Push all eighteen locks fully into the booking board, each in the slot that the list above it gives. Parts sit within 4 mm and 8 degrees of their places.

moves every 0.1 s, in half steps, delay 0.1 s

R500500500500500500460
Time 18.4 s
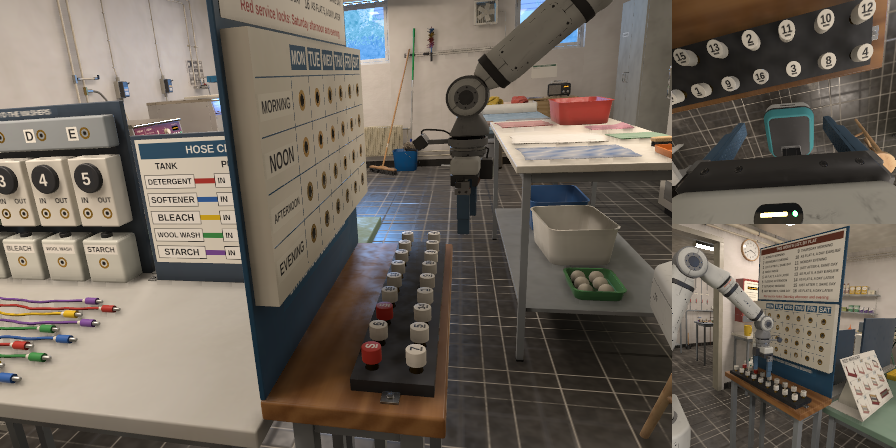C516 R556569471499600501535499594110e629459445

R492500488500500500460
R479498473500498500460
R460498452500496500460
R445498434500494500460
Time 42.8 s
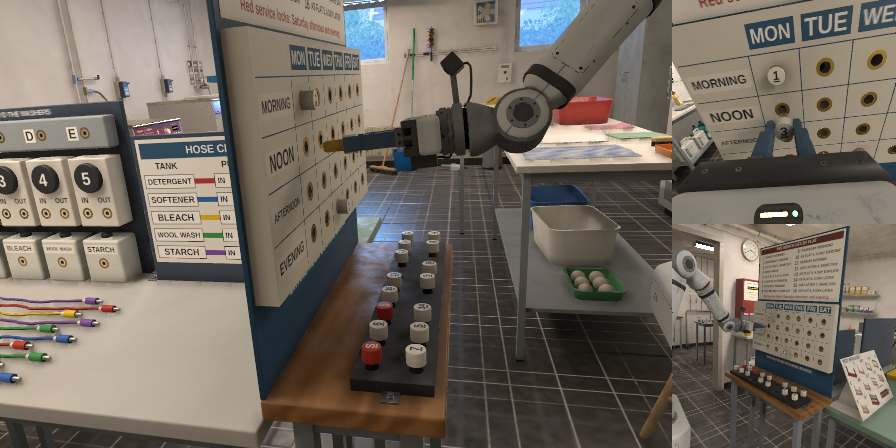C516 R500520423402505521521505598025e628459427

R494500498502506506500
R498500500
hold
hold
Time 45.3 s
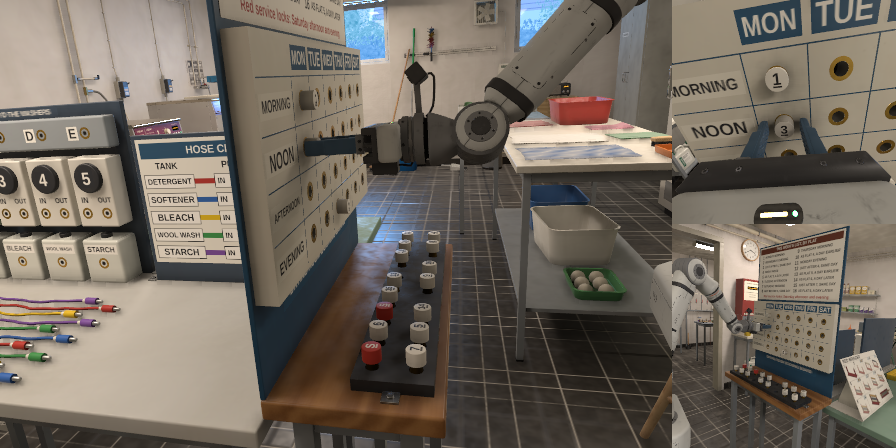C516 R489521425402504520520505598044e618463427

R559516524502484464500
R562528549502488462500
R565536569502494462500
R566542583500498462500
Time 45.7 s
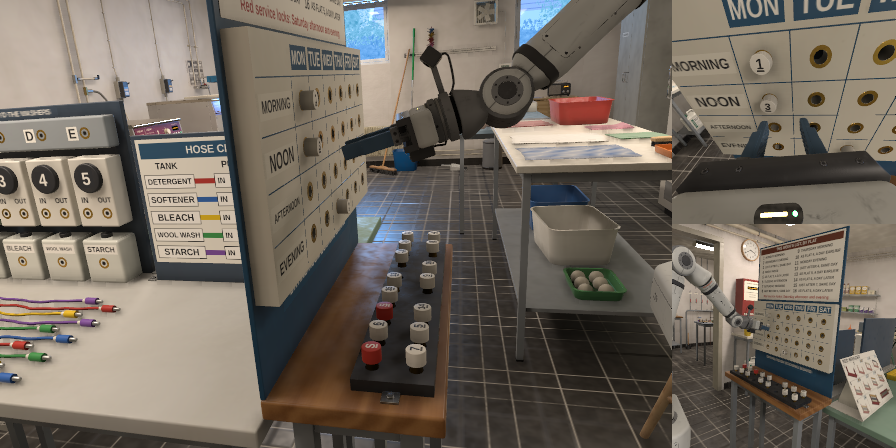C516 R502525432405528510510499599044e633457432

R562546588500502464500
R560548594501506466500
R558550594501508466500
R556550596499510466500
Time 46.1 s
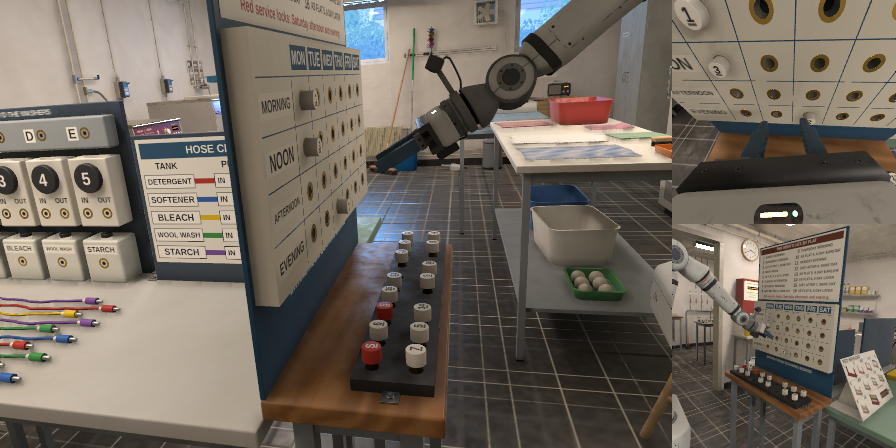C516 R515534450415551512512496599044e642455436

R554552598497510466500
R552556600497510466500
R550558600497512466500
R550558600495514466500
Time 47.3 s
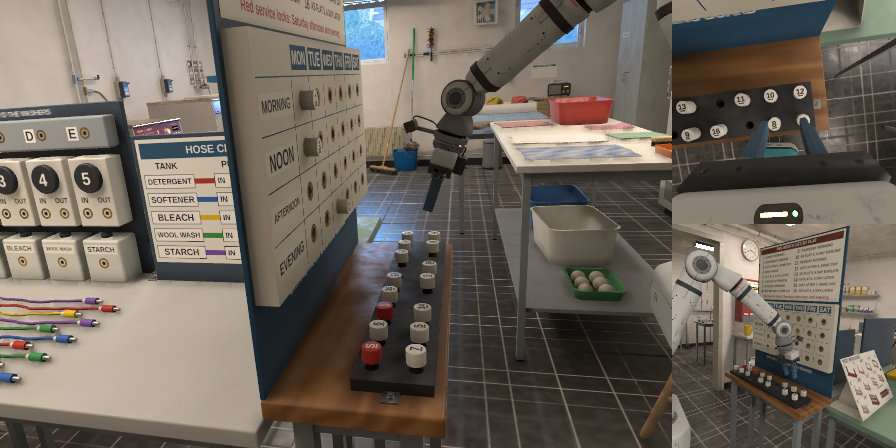C516 R544570506474596510528498596044e626462456

R518552539489498466500
R511540524491496472500
R506528510493494480500
R502516504496496488500
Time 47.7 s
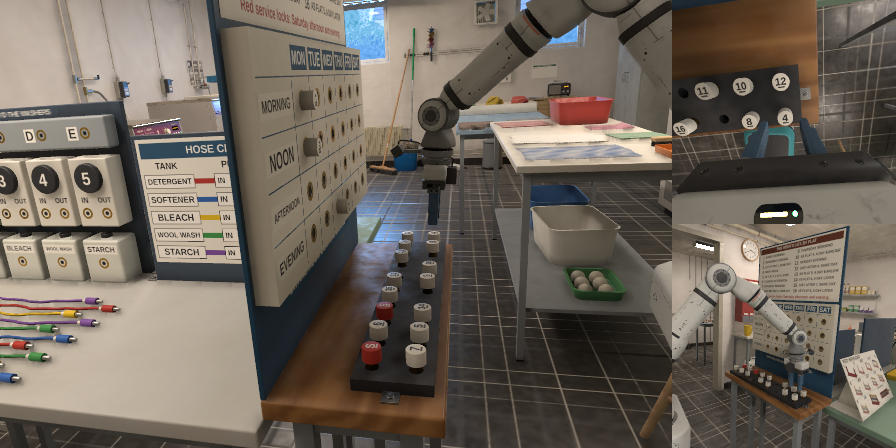C516 R548580513496600501525500597044e615470467

R500508502498498494500
hold
hold
hold
R500522500
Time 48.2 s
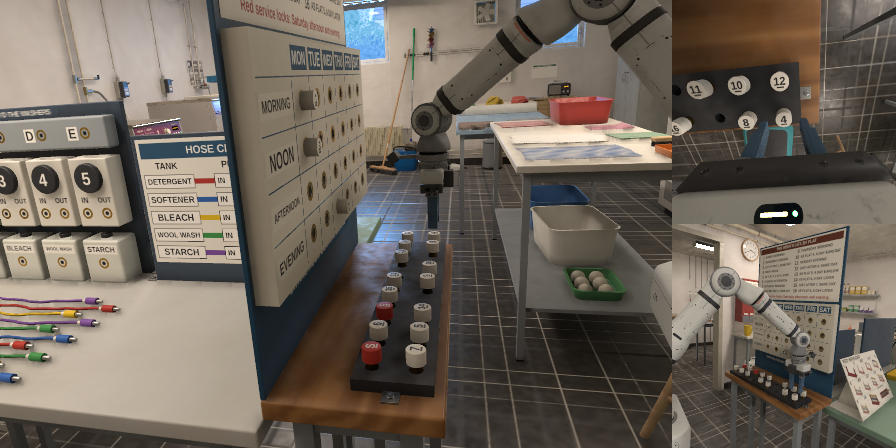C516 R548581514500600500524500597044e612473469

R498544502502500500493
R498548502
R498534500500500500500
R502516500
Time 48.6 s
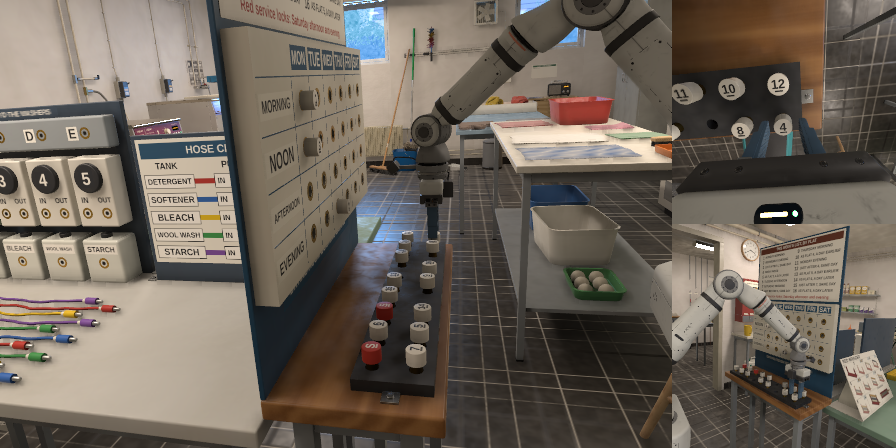C516 R547588514500600500524500597037e609475470

hold
hold
R500498500500500500463
hold
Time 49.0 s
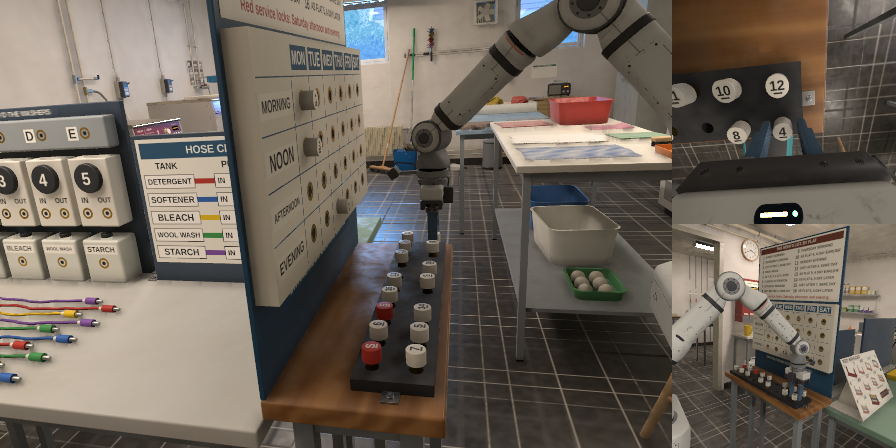C516 R547590514500600500524500597037e609476471

R500500500
hold
R500496500
R500472500
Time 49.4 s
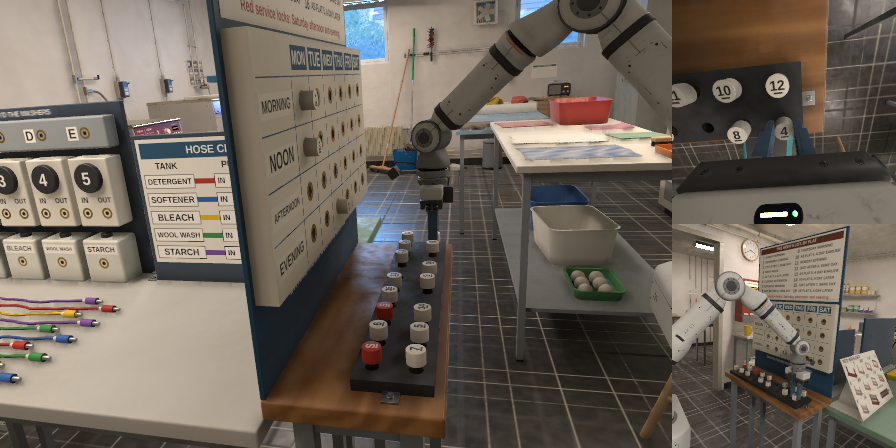C516 R547590514500600500524500597025e609476471

R500444498502500502500
R502434494510502512500
R502438490521504523500
R501442488525506531500
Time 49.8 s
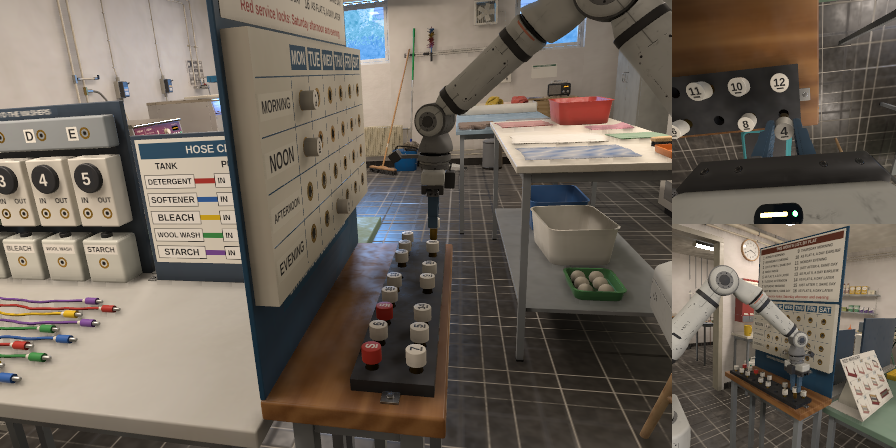C516 R547580513495600505525497597025e613472468

R497438486525504533500
R491438484523502533500
R487436485521502533500
R485434483519502535500
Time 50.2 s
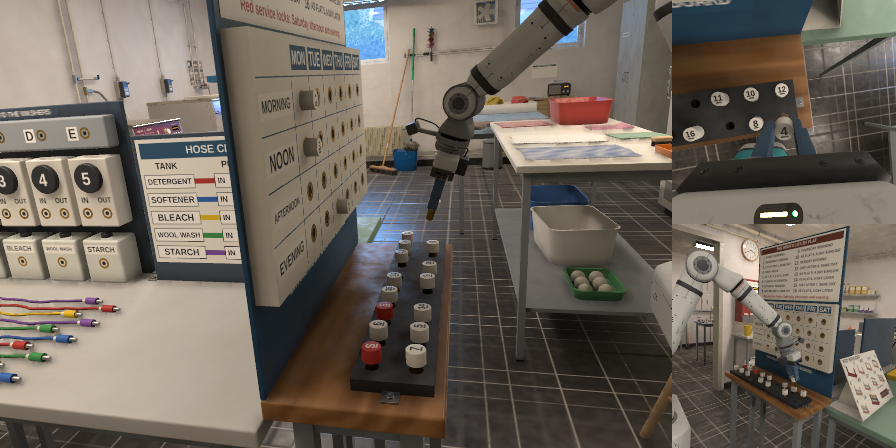C516 R546568510472593522529486595025e626462457

R483434485520500537500
R479434483518498539500
R475434483516498539500
R473432483514498539500
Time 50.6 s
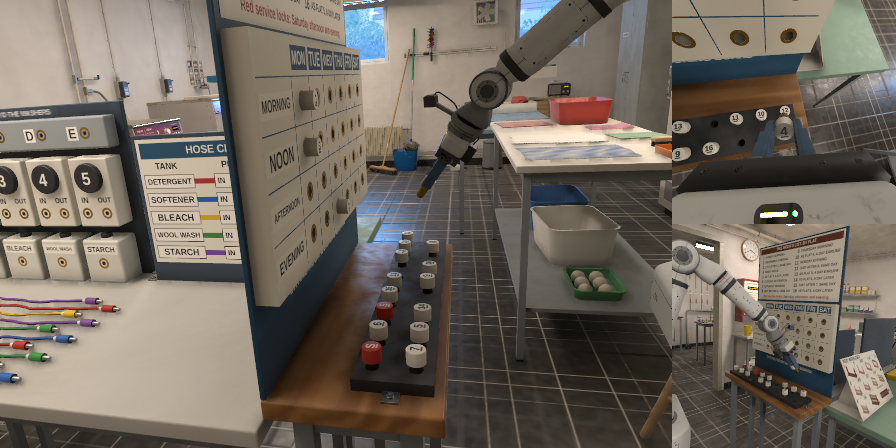C516 R542554507449579534533482593025e638457448

R471432483514496539500
R467434483512496540500
R465436485510496540500
R463438486508494540500
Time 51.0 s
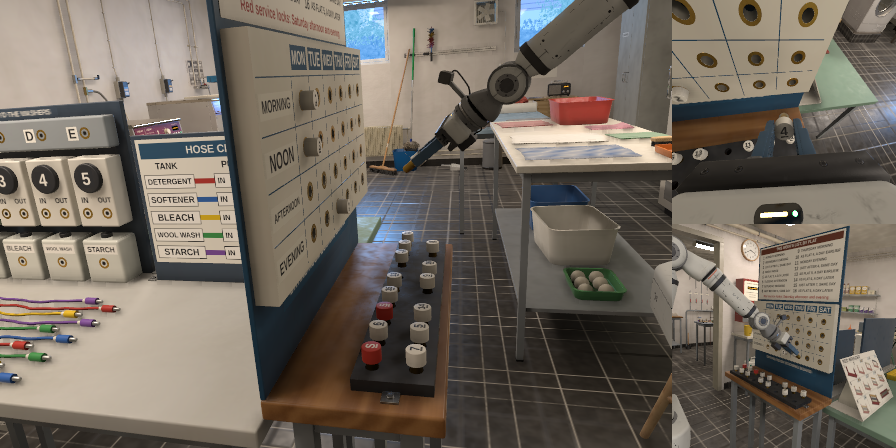C516 R536540503429559539536484592025e645455443

R461440486506492540500
R459442488504492540500
R460448492504490542500
R460454494502490542500
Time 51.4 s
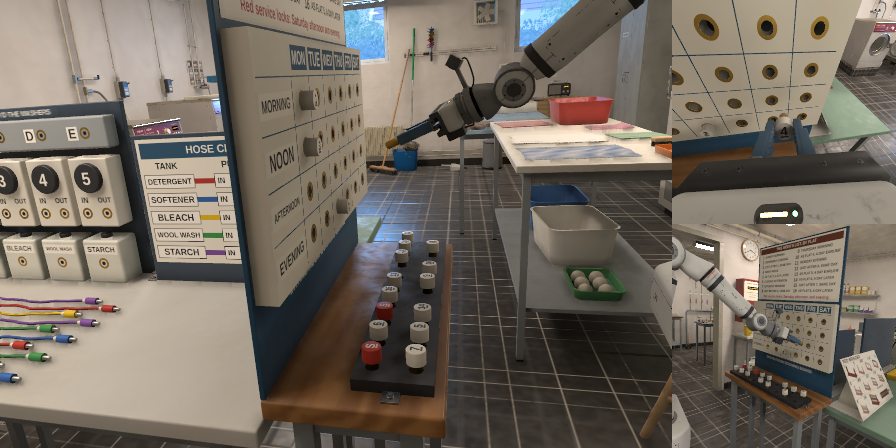C516 R528528501414535536535490593025e646455442

R460462498500490540500
R462470500498488536500
R468482501497488530500
R476490503497490524500
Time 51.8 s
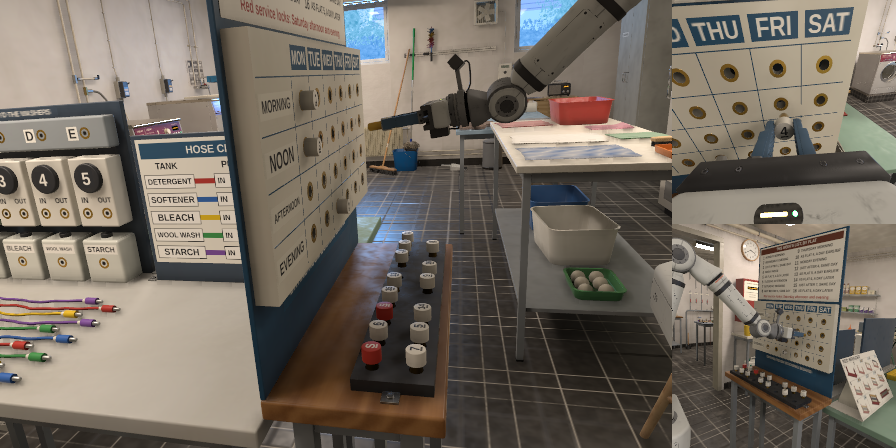C516 R520521500405511529529499596025e640456446

R482496503497494518500
R488498504497496512500
R494500504498498508500
hold
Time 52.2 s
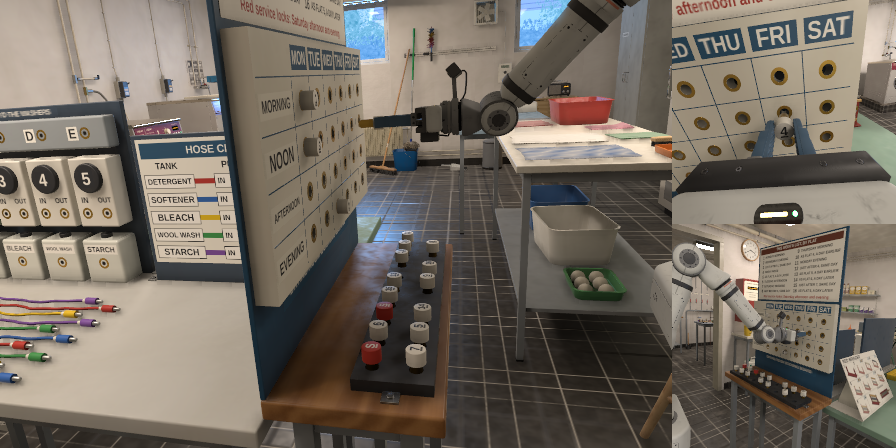C516 R517520501403501524524505597025e634458450

hold
hold
R486500505498498504500
R474500509496496506500
R464502511498496504500
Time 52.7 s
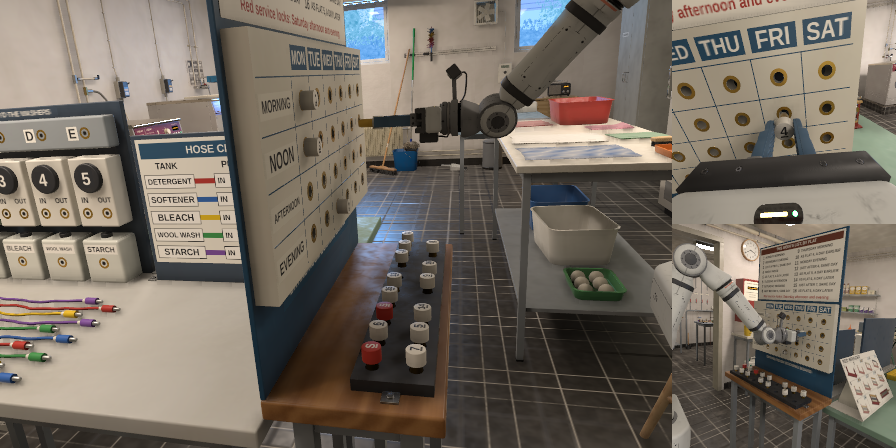C516 R516520501403499524524506597025e632459452

R464498509
R466498509
R466498509
R474498509500500502500
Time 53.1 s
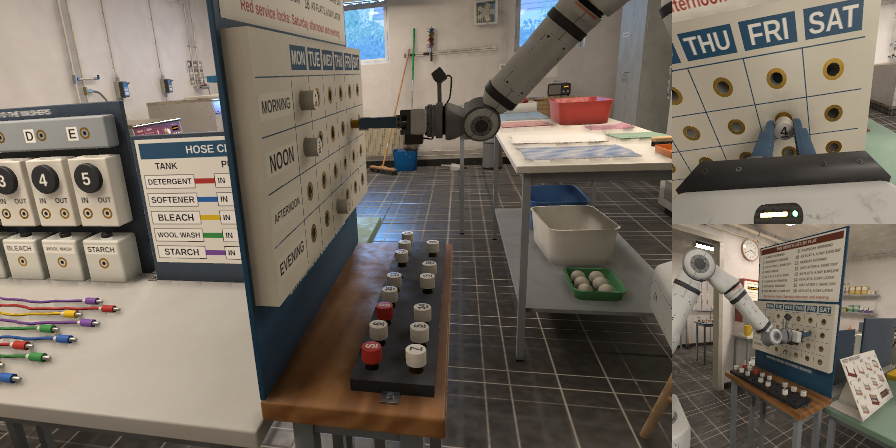C516 R509521503402498522522507597025e627461455

R482496507
hold
hold
R492498504500500502512
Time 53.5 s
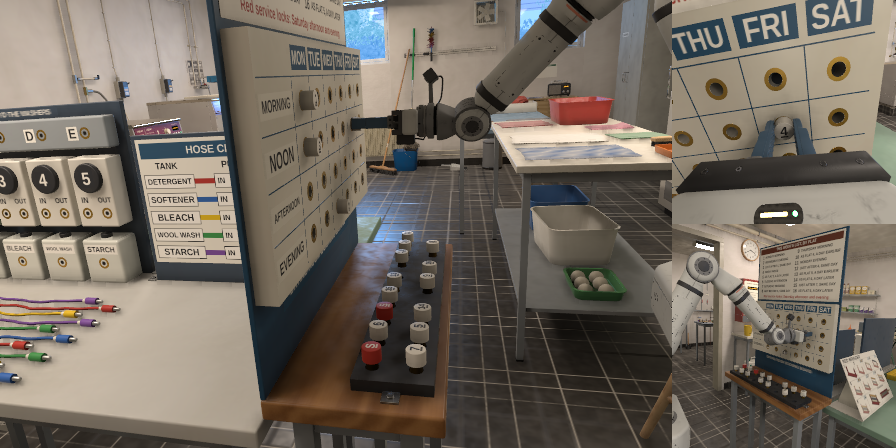C516 R506521504402498522522507597025e624462456

hold
hold
R498500500
R504500500500502498507
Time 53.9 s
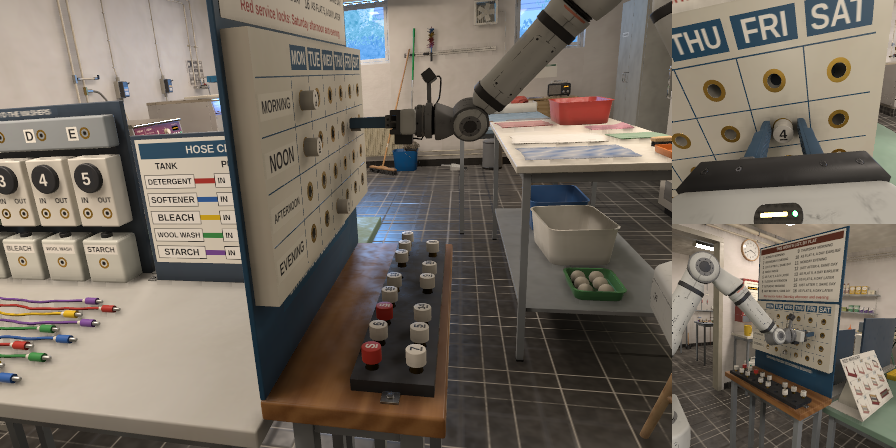C516 R505520504402497522522507597037e624463456

R522500495496506490500
R541500486491510478500
R553504470487512471500
R548514456483512467500
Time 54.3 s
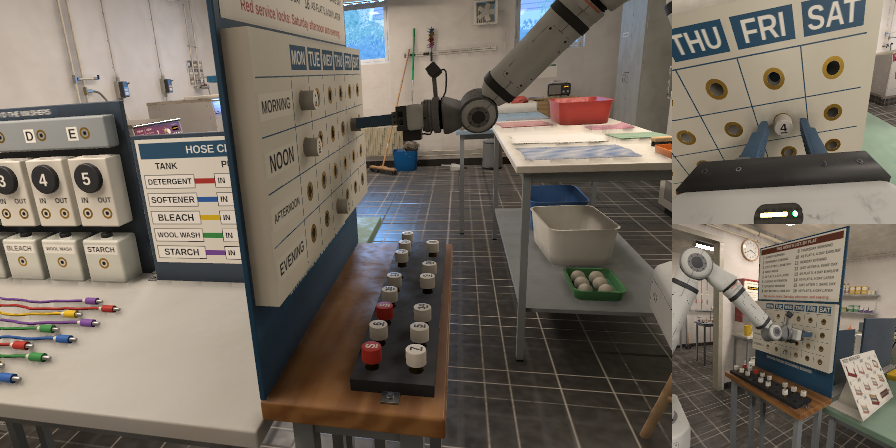C516 R510520503404507527527509596044e629460453

R537528434482506463500
R530538413482500463500
R526546397482496463500
R519552391482494463500
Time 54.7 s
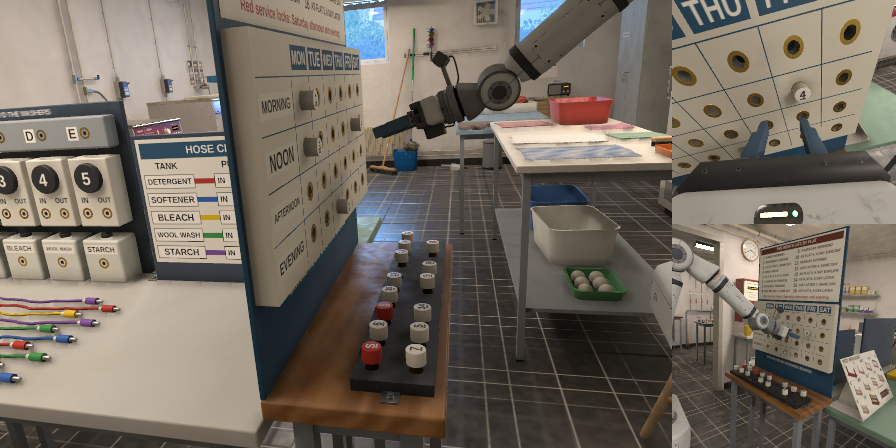C516 R518527488410534527533513593044e641456443

R513554387484492463500
R511556385487488465500
R509558384489486464500
R507560386491486464500
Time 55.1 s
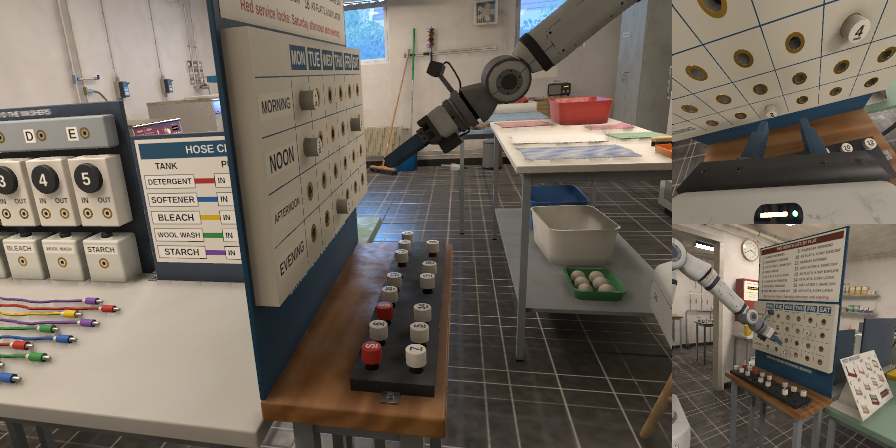C516 R521538466420558517531514594044e644455439

R505562386490488462500
R503564386492488462500
R503564388492486462500
R501566392494486462500
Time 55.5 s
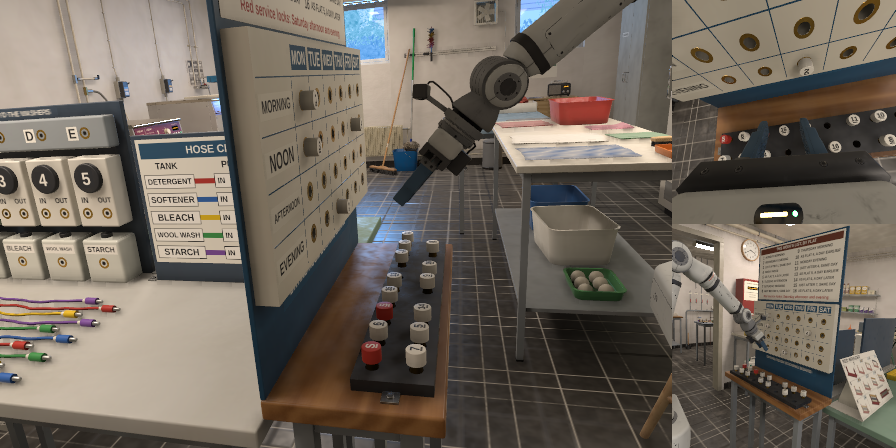C516 R522550443437577508527512596044e639456436

R502566398494488460500
R500568402496490460500
R500568410498492460500
R501566418498494458500
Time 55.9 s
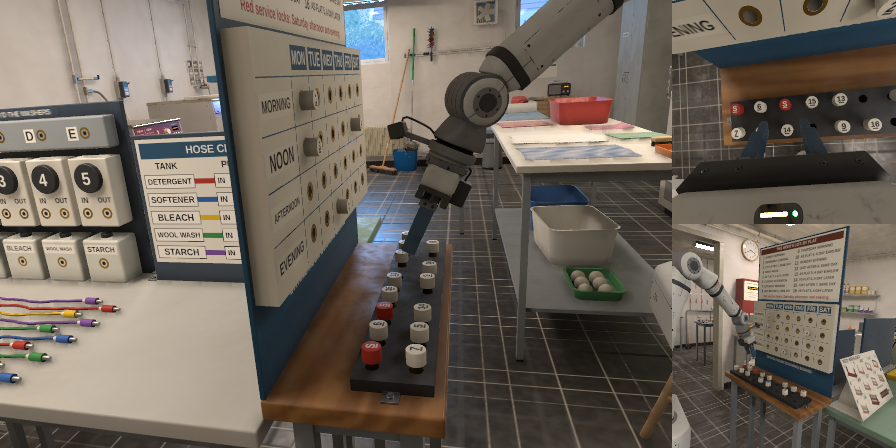C516 R522564423461592501522508597044e625460431

R499564432498496458500
R500560446498498460500
R500550464499502466500
R499538480499504474500
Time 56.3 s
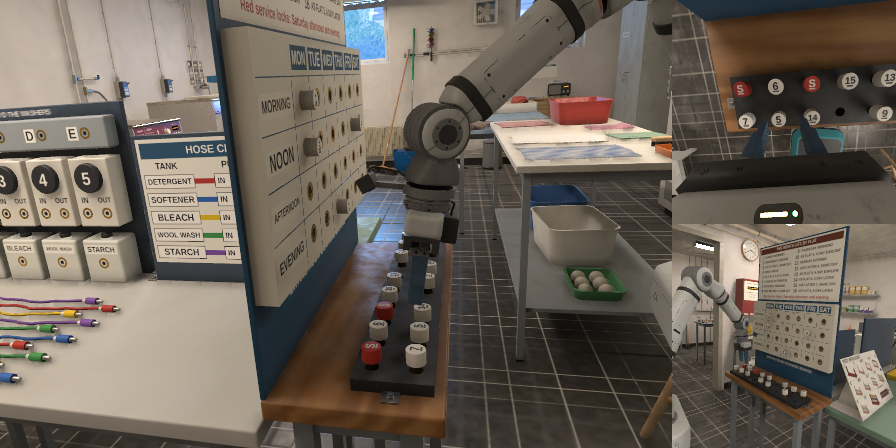C516 R522577409488599500522502598044e608468425

R500524492499504482500
R500512498500502490500
R500504500500500496500
hold
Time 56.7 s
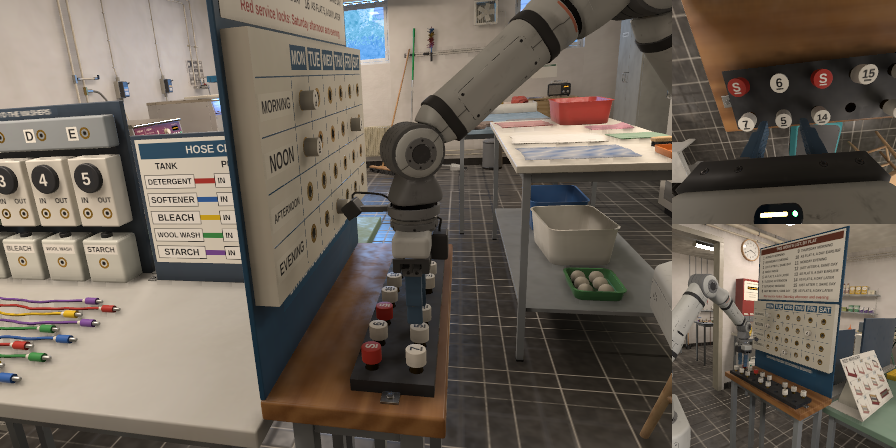C516 R522581408500600500524500597044e600474423

hold
R502524498
R504546496500500500493
R504550496
